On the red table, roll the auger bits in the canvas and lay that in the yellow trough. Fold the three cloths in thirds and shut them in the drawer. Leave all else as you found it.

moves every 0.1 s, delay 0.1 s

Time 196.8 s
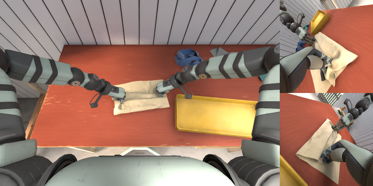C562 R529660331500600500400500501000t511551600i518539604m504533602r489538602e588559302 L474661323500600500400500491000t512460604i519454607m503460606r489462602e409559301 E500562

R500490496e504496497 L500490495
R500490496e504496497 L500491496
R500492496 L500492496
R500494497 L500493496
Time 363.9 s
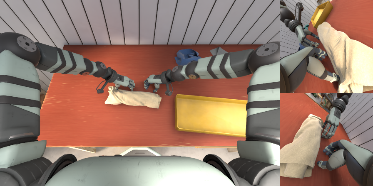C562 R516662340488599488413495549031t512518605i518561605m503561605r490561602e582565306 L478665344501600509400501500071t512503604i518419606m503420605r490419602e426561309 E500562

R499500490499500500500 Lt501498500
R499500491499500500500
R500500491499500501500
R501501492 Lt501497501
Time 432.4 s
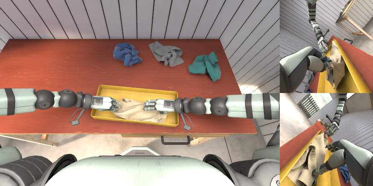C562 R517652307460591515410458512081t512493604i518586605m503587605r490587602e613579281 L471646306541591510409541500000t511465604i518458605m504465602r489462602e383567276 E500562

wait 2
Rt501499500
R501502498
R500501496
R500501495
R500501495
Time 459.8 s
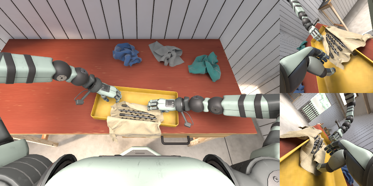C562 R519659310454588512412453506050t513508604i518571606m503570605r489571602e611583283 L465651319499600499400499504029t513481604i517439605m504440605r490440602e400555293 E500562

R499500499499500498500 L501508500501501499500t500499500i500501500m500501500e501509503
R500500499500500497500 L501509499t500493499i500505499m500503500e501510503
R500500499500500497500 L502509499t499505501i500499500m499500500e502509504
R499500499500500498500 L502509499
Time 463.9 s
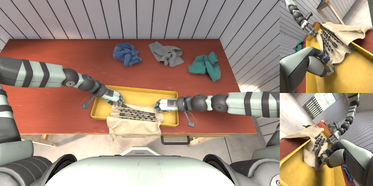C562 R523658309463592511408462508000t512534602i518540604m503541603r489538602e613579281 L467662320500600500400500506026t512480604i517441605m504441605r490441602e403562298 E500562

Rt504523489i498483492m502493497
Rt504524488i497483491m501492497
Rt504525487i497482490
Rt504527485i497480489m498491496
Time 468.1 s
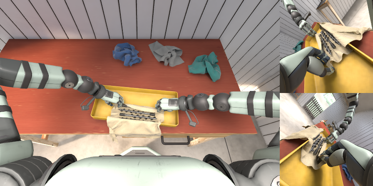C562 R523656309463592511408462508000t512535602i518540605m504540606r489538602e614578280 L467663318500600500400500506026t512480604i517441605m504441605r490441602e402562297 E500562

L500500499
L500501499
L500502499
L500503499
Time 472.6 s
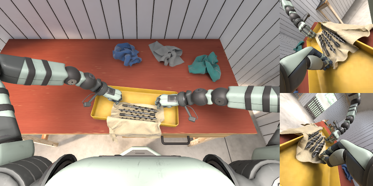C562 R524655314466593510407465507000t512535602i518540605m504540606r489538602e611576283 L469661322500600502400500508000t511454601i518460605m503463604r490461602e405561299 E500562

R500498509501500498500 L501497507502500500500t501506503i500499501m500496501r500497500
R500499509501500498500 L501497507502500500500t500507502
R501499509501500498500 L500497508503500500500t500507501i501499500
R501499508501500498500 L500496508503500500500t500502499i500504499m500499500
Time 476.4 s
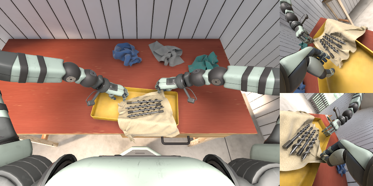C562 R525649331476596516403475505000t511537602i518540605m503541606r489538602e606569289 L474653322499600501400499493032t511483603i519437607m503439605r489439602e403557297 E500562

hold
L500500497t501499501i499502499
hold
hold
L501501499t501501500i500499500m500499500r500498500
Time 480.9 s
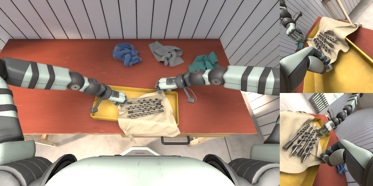C562 R525649331476596516403475505000t511537602i518540605m503541606r489538602e606569290 L474663319501600500400501493001t513470605i518457606m503455605r489453602e405564299 E500562

Lt500495500m500506500r500505500
Lt500498500m501506500r500506500
L498502499t501481493i498512495m501506497r500506500
L498502499500500500500t504466482i496520489m502510493
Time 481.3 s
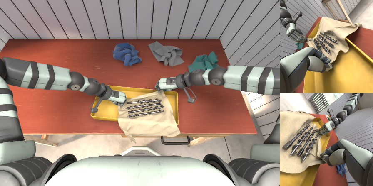C562 R525649331476596516403475505000t511537602i518540605m503541606r489538602e606569290 L474663319501600500400501493000t513470606i519459605m503459606r489459603e405564300 E500562

Lt506457473i494525485m501513491
Li493523486
Li494525485m503512493
hold
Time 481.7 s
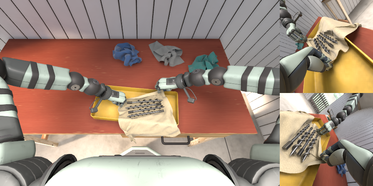C562 R525649331476596516403475505000t511537602i518540605m503541606r489538602e606569290 L474663319501600500400501493000t512468605i519459605m503458605r489462602e405564299 E500562

hold
hold
L500502499
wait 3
L499501499
hold
hold
L500502499
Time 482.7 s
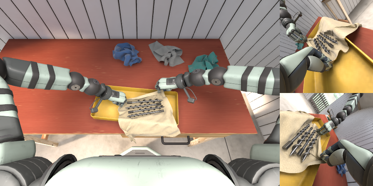C562 R525649331476596516403475505000t511537602i518540605m503541606r489538602e606569290 L475663319501600500400501493000t512467605i519459605m503458605r489462602e405564300 E500562

hold
L499501499
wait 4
L499500499i495525485
L499498500500501501500
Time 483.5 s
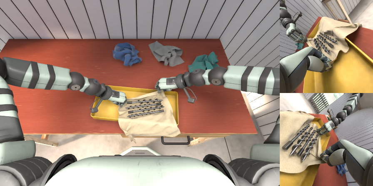C562 R525649331476596516403475505000t511537602i518540605m503541606r489538602e606569290 L475663319501600500400501493000t512467605i519459605m503458605r489462602e405564300 E500562

R499499498 L499495500
R499500498 L499492500500501500500m502514492
R498500498 L500491499500502500500
L500491500
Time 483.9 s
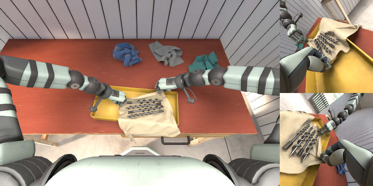C562 R524649331476596516403475505000t511537602i518540605m503541606r489538602e606569290 L474660319500600500400500496000t511467604i519459605m503458606r489462602e405562299 E500562

R498499498 L500491502501502500500
R498500498 L499492503
R498500498 L499493504501502500500
R498500498 L499493505502502500500
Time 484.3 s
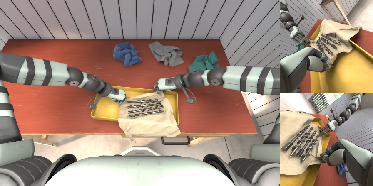C562 R524649331476596516403475505000t511537602i518540605m503541606r489538602e606569290 L474658320500600501400500498000t511466604i519459605m503458606r489462602e405560299 E500562

R498499498 L499494506
R498499498 L499495506502501500500
R498500498 L499496506502502501500
L499496506503502501500
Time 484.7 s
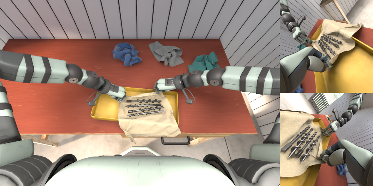C562 R523649330476596516403475505000t511537602i518540605m503541606r489538602e605570290 L474656323500600504400500500000t511466604i519459605m503458606r489462602e406558299 E500562

R499500498 L499496505
R499499498 L499496505502501500500
R498499498 L499497504
L499498502501501500500
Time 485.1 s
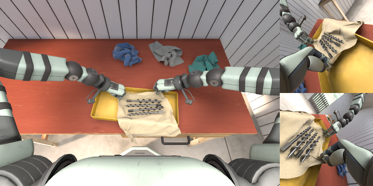C562 R523650330476596516403475505000t511537602i518540605m503541606r489538602e605570290 L474654326499600506400499502000t511466604i518459605m503458606r489462602e406557299 E500562

hold
hold
hold
hold
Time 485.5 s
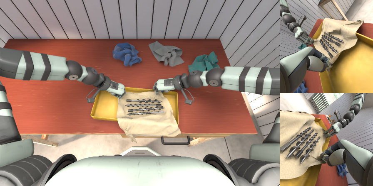C562 R522649330476596516403475505000t511537602i518540605m503541606r489538602e605570290 L474654326499600507400499502000t511466604i519459605m503458606r489462602e406557299 E500562

hold
R500498499 L499498501
R500497499 L499497502
R500496499499500499500 L500495503501501499500
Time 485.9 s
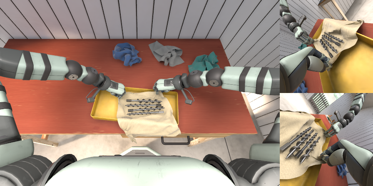C562 R522649330476596516403475505000t511537602i518540605m503541606r489538602e605569290 L473654327499600507400499502000t511466604i519459605m503458606r489462602e406557299 E500562

R500495498498500499500 L500494504
R499494498 L499493505500501500500
R499494499499501499500 L499494505
R500494499499501499500 L500494505500501500500
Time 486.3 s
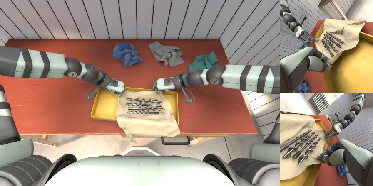C562 R522647330477596513403476506000t511537602i518540605m503541606r489538602e605568290 L473652329500600507400500504000t511466604i518459605m503458606r489462602e407555299 E500562

R500494499499500499500 L500494504
R500494498 L499493504
R500494498499500500500 L499493504500501500500
R500494498 L499493504
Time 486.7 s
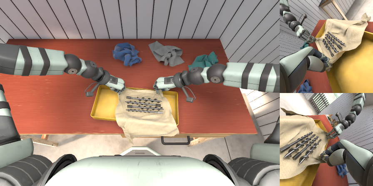C562 R523645329478597512403477507000t511537602i518540605m503541606r489538602e605566290 L473649331500600507400500505000t511466604i519459605m503458606r489462602e407554299 E500562

R500494499499500499500 L500493503
R500494499 L500492503501501500500
R500494499 L500492502
R500494498 L499492501
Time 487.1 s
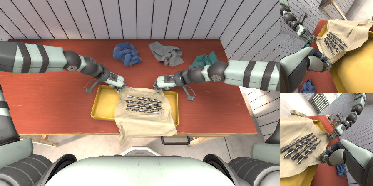C562 R523643329479597511403478507000t511537602i518540605m503541606r489538602e605565290 L473647333500600507400500506000t511466604i518459605m503458606r489462602e408552298 E500562

R500494498499500500500 L499491500
R500495499 L500491500
R500495499 L500491500500501500500
R500494499500500499500 L500492500
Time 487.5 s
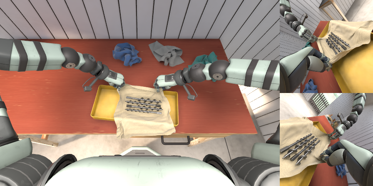C562 R523641329478597510403478507000t511537602i518540605m503541606r489538602e606564289 L473643333500600508400500506000t511466604i519459605m503458606r489462602e408550298 E500562

R501494498 L500491500
R500494498499500500500 L500492499
R500495498499500500500 L500493499
R500496499 L500494499
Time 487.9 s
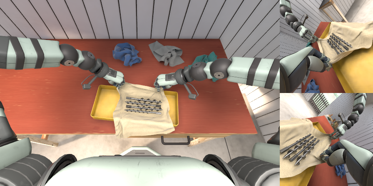C562 R523639329479597509403478507000t511537602i518540605m503541606r489538602e606562289 L473640333500600507400500507000t511466604i519459605m503458606r489462602e407549297 E500562

L499495500500501500500
R500498499
L500499499
hold
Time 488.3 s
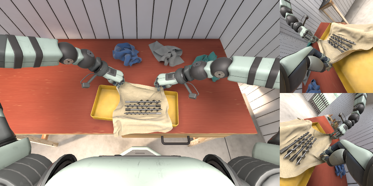C562 R523639329479597509403478507000t511537602i518540605m503541606r489538602e606562289 L473639334500600507400500508000t511466604i519460605m503458606r489462602e407548297 E500562

hold
hold
hold
R500501502 L499501501
R500503505 L500502504
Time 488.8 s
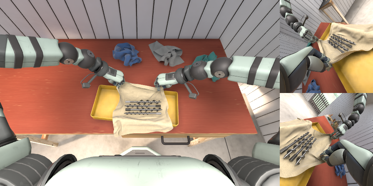C562 R523639329479597509403478507000t511537602i518540605m503541606r489538602e606562289 L473639334500600507400500508000t511466604i518460605m503458606r489462602e408548297 E500562

R500505509 L500504507
R500506511 L500505510
R500507512 L500506510e505511507
R499507512 L501506509500499500500
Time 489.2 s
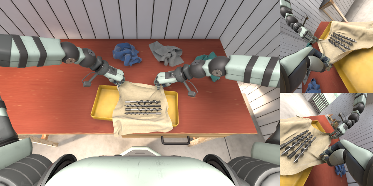C562 R523641333479597509403478507000t511537602i518540605m503541606r489538602e603564292 L473641337500600507400500508000t511466604i518460605m503458606r489462602e409550299 E500562

R500508511500500499500 L500506509
R500509510 L500507508
R500509510 L500508508
R500510509 L500508507
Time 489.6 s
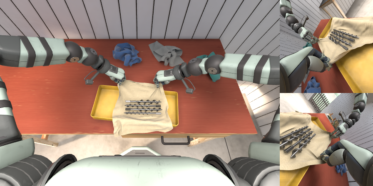C562 R523645338480598509402479507000t511537602i518540605m503541606r489538602e600565295 L474645341500600507400500507000t511466604i518460605m503458606r489462602e411554301 E500562

R500510508 L500507507
R500509507 L500507506
R500506505 L500505504
R500504504 L500504502
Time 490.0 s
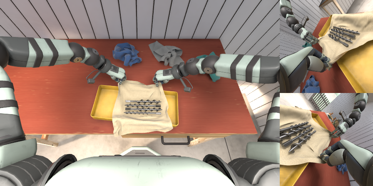C562 R523649342480598509402479507000t511537602i518540605m503541606r489538602e598568297 L474648344500600507400500507000t511466604i518460605m503458606r489462602e413556303 E500562

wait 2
L500499499
hold
Rt507530481i496477486
Rt505521489i498486493m501494495r499505501
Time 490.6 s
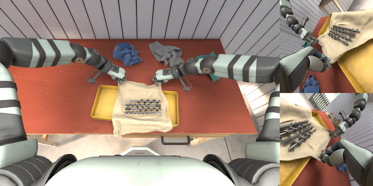C562 R523650343480598509402479507000t511537602i518540605m503541606r489538602e597568297 L474649345500600507400500507000t511466604i518460605m503458606r489462602e414557303 E500562

Rt502500499i500505499m500510500r499512501
Rt501483503i500519501m500520501r499518500
Rt502479502i500521500m500516499r500517499
Rt502479502i499519499m500513498r501511499
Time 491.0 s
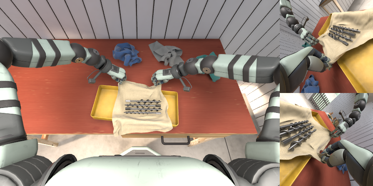C562 R523650343480598509402479507017t512526604i518554605m503556607r488554603e597568297 L474649345500600507400500507000t511466604i518460605m503458606r489462602e414557303 E500562

Rt501491501i499508500m500505499r501507499
Rt500498500i500501500r501503500
hold
Rt500502500
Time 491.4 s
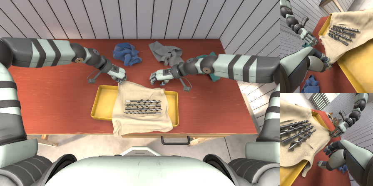C562 R523650343480598509402479507032t513517604i518561605m504561605r489561602e597568297 L474649345500600507400500507000t511466604i518460605m503458606r489462602e414557303 E500562

Rm500499500
R500498499
R500496499e502503499
Re502504499
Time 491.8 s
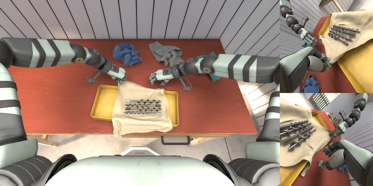C562 R523649343480598509402479507030t513518605i518561605m504560605r490561602e598568297 L474649345500600507400500507000t511466604i518460605m503458606r489462602e414557303 E500562

hold
hold
hold
R500497499t500499500m500501500
R500489498500501500500t500496500i500503500m500504500r500504500
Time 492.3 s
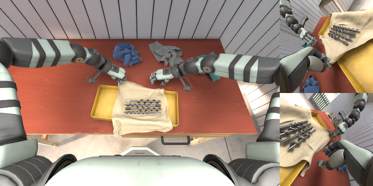C562 R523649343480598509402479507030t513518605i518561605m504560605r490561602e598569296 L474649345500600507400500507000t511466604i518460605m503458606r489462602e414557303 E500562

R499481497499502500500t500492500i500507500m500507500r500507500
R497479494499508500500t500490500i500510500m500510500r500510500
R494483490498513499500t500489500i500511500m500511500r500511500
R492488487497516498500t500488500i500511500m500512500r500512500
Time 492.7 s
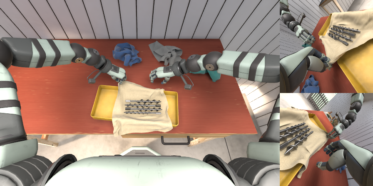C562 R523643341481598509403480515046t513510605i518569605m503569605r490569602e601565294 L474649345500600507400500507000t511466604i518460605m503458606r489462602e414557303 E500562

R492492486497517498500t500488500i500511500m500512500r500512500
R492495487498517499500t500488500i500511500m500511500r500511500
R492496487498516499500t500489499i500511500m500511500r500511500
R492497487497516498500t500492499i500508499m500508500
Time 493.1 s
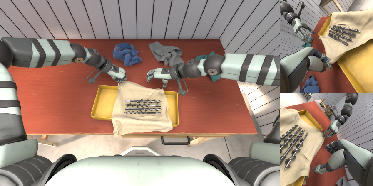C562 R520640336485598509409483539075t513495605i518583605m503583606r489584603e603563292 L474649345500600507400500507000t511466604i518460605m503458606r489462602e414557303 E500562

R492496487497517498500r500505500
R492497487497517498500
R492497487498516498500
R491499487498516499500
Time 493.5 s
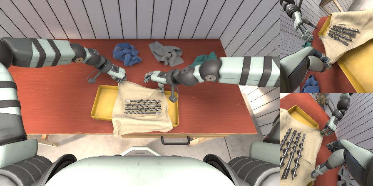C562 R517639331490599508421487560081t513489603i518589604m503589606r489590603e600561294 L474649345500600507400500507000t511466604i518460605m503458606r489462602e414557303 E500562

R491500488497517499500
R491501488497517499500
R491502488497517498500e474494516
R491504488498516499500e469494517
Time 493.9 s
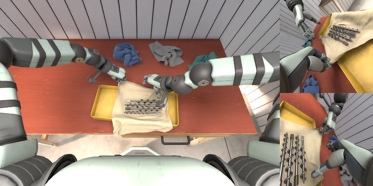C562 R513639327494600506437491577081t513489603i518589604m503589606r489590603e591558300 L474649345500600507400500507000t511466604i518460605m503458606r489462602e414557303 E500562

R490505488498517499500e462492518
R490506488498517499500
R489507489497517499500
R490508489497517499500
